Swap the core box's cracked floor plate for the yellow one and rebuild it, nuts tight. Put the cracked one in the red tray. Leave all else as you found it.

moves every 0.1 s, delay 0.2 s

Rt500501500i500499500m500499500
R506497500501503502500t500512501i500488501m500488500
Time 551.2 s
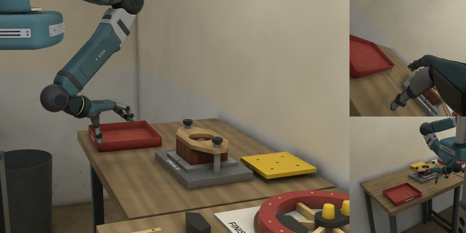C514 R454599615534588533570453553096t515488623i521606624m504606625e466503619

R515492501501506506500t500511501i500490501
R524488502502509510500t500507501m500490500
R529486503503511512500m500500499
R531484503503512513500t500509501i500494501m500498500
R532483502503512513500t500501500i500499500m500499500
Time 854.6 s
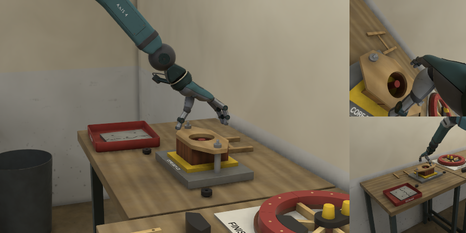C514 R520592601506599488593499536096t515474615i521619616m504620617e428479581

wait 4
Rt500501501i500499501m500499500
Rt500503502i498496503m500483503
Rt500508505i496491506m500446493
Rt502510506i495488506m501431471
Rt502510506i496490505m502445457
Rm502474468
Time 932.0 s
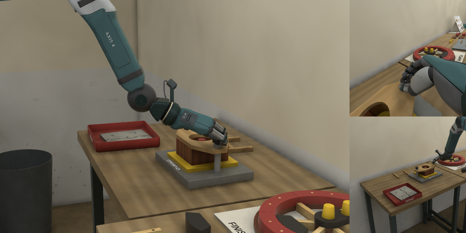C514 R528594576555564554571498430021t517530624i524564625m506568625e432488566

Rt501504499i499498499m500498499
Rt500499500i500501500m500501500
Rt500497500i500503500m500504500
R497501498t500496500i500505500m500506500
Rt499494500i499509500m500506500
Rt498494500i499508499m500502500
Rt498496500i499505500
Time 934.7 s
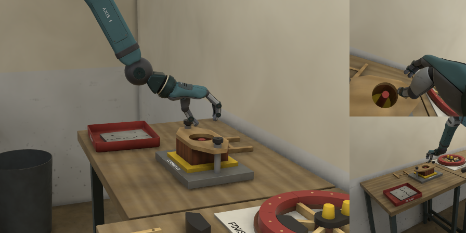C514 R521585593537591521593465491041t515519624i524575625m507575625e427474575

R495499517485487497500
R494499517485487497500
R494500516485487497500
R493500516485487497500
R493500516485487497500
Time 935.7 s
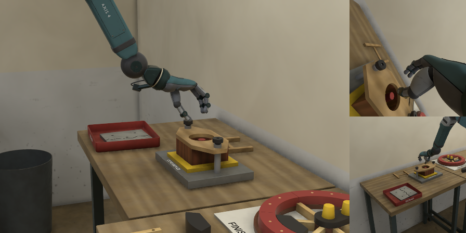C514 R515585609544589488579468552041t515519624i524575625m507575625e425472585

R493501516486487496500
R493501516486487495500
R493501515486487495500
R493501515485487495500
R493501515486487495500
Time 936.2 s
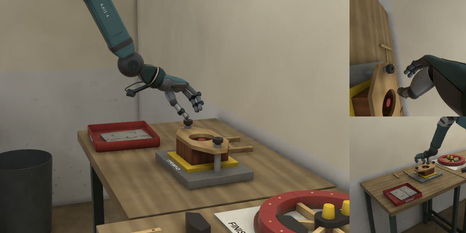C514 R512585616555580477562479576041t515519624i524575625m507575625e423472590

R493502514486488495500
R494503513488489495500
R495507510491492496500
R497510507494494498500
R499508503
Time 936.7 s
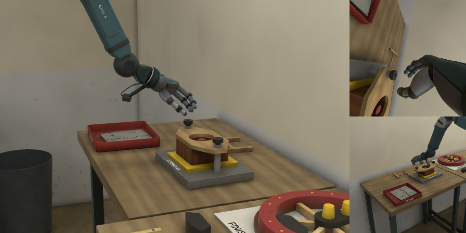C514 R509585623568568471542496590041t515519624i524575625m507575625e422472594

R500504501499499500500
hold
hold
R500506500
R500512500
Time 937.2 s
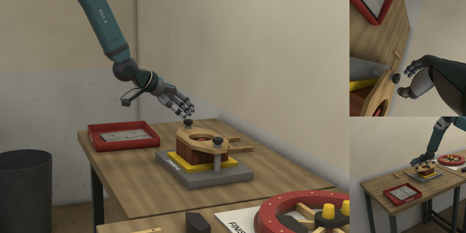C514 R509588625571564471538500593041t515519624i524575625m507575625e422475596

R500516499
R499514499
R499509500
hold
hold
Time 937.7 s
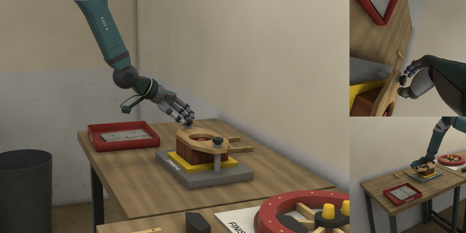C514 R509594625571565471538500593041t515519624i524575625m507575625e424479596

Rt500506500i500494500m500494500
Rt500512500i500488500m500488500
Ri500488500m500488500
Rt500510500m500493500
R500500499t500501499i499500499m500499498
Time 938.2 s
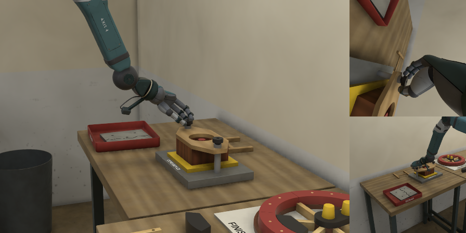C514 R509595625571565471538500593027t515526624i524568626m507569626e424480596

Rt501508497i499497498m499497497
Rt501515494i499493497m499493496
hold
R500499500501501501500t501515496i499490498m500490497
R501499500503504506500
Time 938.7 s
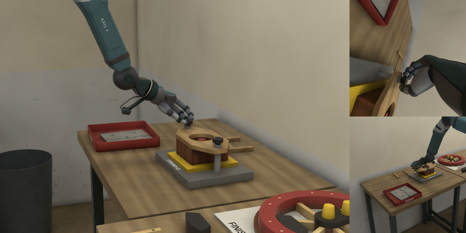C514 R509595625571565471538500593023t515529623i524567625m506568625e424480596

R502498500505507512500
R502497499507509515500
R503498499508510515500
R503498499508511514500
R503498498508512513500
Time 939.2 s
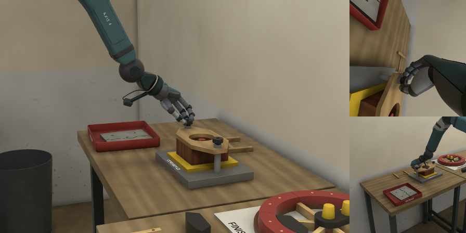C514 R509594625556577470547500588022t515529624i524565625m506567625e423478596

R503498498509513512500t503517495i499493498
R503498497509513511500
R502498497509514511500
R502498498509514510500
R502498497509515509500
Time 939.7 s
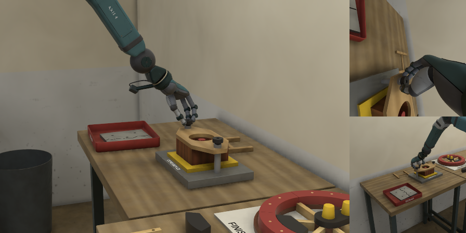C514 R509594625532591474565499576022t513529624i525564625m507567624e424477594

R503498497510515508500t507517495
R503498496510516508500
R502498496509515507500
R501499497506510504500t509517495i498494498
R501499497
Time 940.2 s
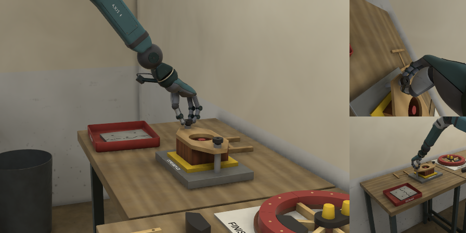C514 R509594625511598484582500557021t511529624i525564625m507567625e424478593

hold
hold
R501499497504506502500
R502499496508512504500
R502499495510515505500
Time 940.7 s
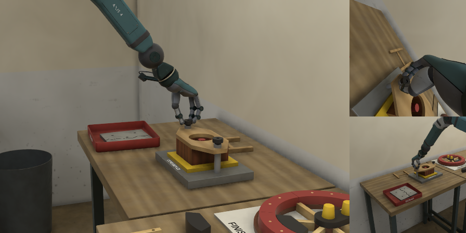C514 R509594625508599488586500551021t515530624i524564625m507567625e425478593

R502500495510516504500
R501500494511516504500
R501500494511516503500
R501500494511516503500
R500500494511516502500
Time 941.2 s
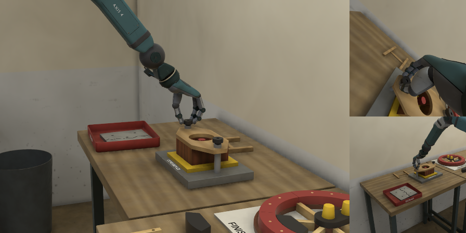C514 R510594625499600504596499527021t515530624i524564625m507568625e425478592

R500500495511516501500
R500500494512515501500t507515495i498492497m499489497
R500500494512515500500
R499501494512515500500
R499501494513515499500
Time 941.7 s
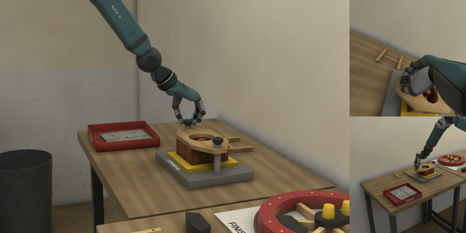C514 R510594625501597524600499501021t513530623i525565625m507568625e425478590

R499501494513514499500
R498501494513514498500
R497501493514513497500
R497502493514513496500
R497502493515512496500
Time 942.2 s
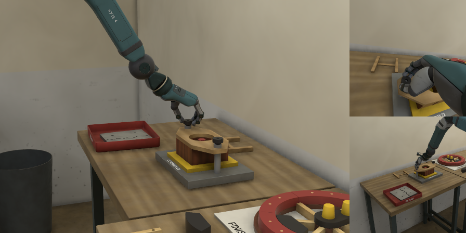C514 R510594625511589544597499477021t516530623i525564625m506568625e425478590

R497503494515511495500
R497503494515511495500
R497504494515510494500
R497504495514509494500
R498503496509505496500
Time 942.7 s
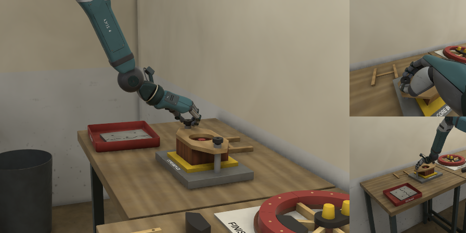C514 R510594624529573562591499458021t515529623i524564624m507568626e427480589

R499503497504502499500t506516495i498497499
hold
R499502498
Rt504512497i499498500m500492497
Rt501504499i500499500m500497499
Rt500499500i500501500m500501500
Rt500497500i500503500m500503500
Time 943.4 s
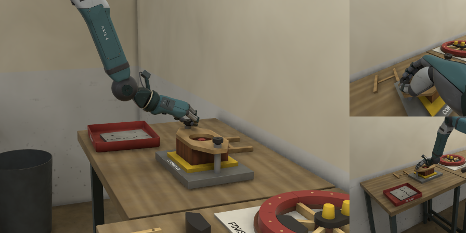C514 R509594624537564567588499453021t515528624i524561624m507568626e427484589

Rt500495500i500506500m500505500
Rt500493500i500510501m500506499
Ri500513502m500503500
Rt500497501i499513503
R500500500499499501500i499506501
R500499501493497503500i500499500
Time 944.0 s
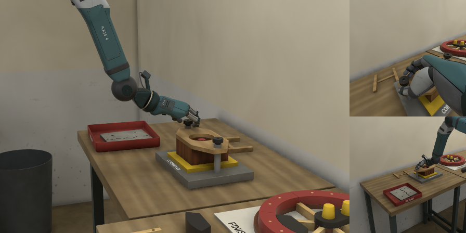C514 R509595623537564567588500452037t515521624i524572625m507574625e428484589

R502497501487493506500
R502497502484491507500
R502497502484490507500
R502498502485489506500
R502498502485488505500
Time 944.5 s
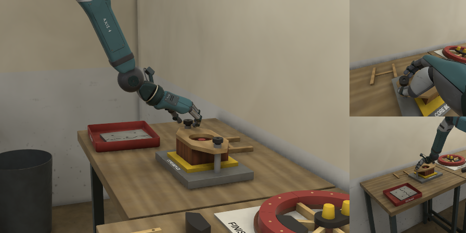C514 R509594624525578558592500461038t515521625i524574625m507574626e427480589

R502498502485487504500
R502498502485486503500
R501499502486486503500
R501499502486486502500
R501499503487485501500
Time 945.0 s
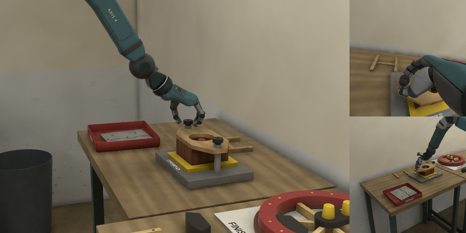C514 R510594624507592538599499483038t515521625i524574625m507574626e426477589

R501499503487485500500
R501499503488485499500
R501499502488484499500
R500500502488484498500
R499500503488484498500
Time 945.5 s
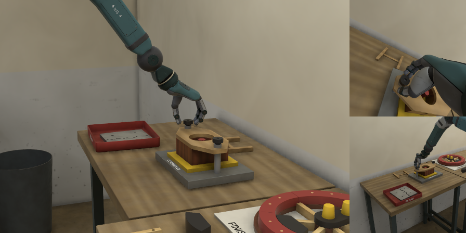C514 R510594624499599517599499510038t515521625i524574625m507574626e425478590

R499500503489484497500
R499500502489484496500
R499500502489484496500
R499500502489484495500
R499500502490484494500
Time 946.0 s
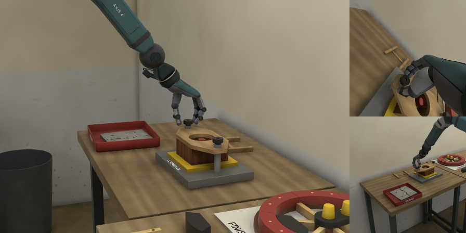C514 R510594624502600496592499539038t515521625i524574625m507574626e425478592

R498500502490484494500
R498500502490484493500
R498500501490485492500
R498501501491485492500
R497501501491486491500
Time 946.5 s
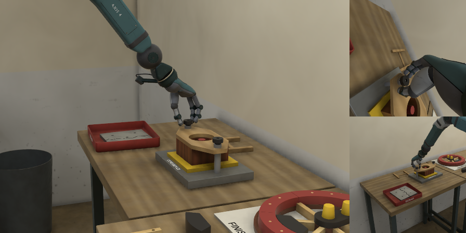C514 R509594625517596480577499564038t515521625i524574625m507574626e424478593

R497501501491486490500
R497501501491486489500
R497502500491487488500
R497502500491487487500
R497502500492488487500
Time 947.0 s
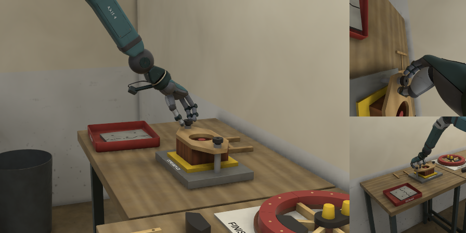C514 R509594625540587472558499581038t515521625i524574625m507574626e424477594

R497502500492489486500
R497503500492490485500
R498502500493491485500
R499501500496494490500
R499501499498498496500
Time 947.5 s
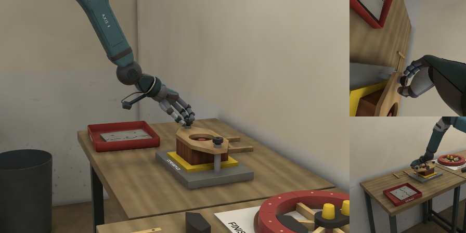C514 R509594625566570471541500591038t515521625i524574625m507574626e424479596

hold
Rt500507500i500494500m500493500
Rt500513500i500488500m500487500
Ri500488500
Rt500501499i500501500m500499499
